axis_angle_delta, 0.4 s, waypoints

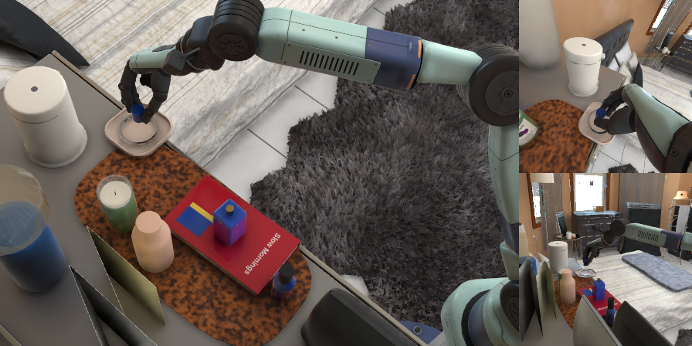R 668 -323 73, 25 32 -91, 78 -62 0, 14, tips 22 35 126, 22 65 124, 4 63 125, -10 40 65, -21 39 60. Camera 576 290 931, -9 -49 -87, -100 8 6

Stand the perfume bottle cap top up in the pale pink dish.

position: 0.6 -0.9 -1.5; rotation: -0.92 0.39 -0.05 1.3; gripper: 0.0; thumb: 0.1 1.1 -0.3; index: -0.1 -0.9 -0.3; middle: 0.0 -0.1 0.0; ring: 0.0 0.0 -0.1; little: 0.0 0.0 0.0
